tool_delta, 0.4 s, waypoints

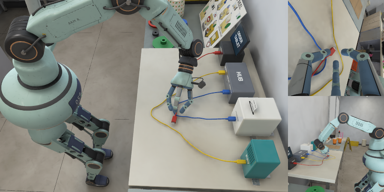R 90 761 546, -26 63 -73, -92 -39 0, 33, tips 0 -25 147, 21 12 147, -21 12 147. Base. Camera 812, -4 78 63, 100 5 0

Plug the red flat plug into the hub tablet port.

R497496537508492497501t500500500i500500500m500500500 B501500500
